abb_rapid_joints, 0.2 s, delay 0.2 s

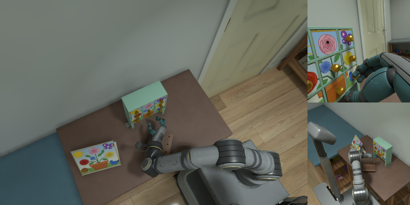R joints -60 41 4 95 107 -89 16, 435 290 130, 85 -3 -52, 12 -96 25, 26, tips 12 20 104, 20 58 105, 5 59 105. Torso joints 493. Base. Camera 144 461 1098, 35 -20 -91, -46 -89 2
MoveAbsJ [-60.0,41.0,4.4,94.8,107.0,-88.8,15.6], vmax, fine, tool0;
g_MoveTo 26.0;
Set_thumb [12.4,19.8,104.4];
Set_index [20.0,58.3,104.8];
Set_middle [5.3,58.6,105.4];
Set_torso [493.3];
Set_base [0.0,0.0,0.0];

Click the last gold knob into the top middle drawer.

MoveAbsJ [-47.0,40.4,14.2,83.8,128.3,-85.5,-19.7], vmax, fine, tool0;
g_MoveTo 25.9;
Set_thumb [12.4,19.9,104.4];
Set_base [-0.1,0.0,0.0];
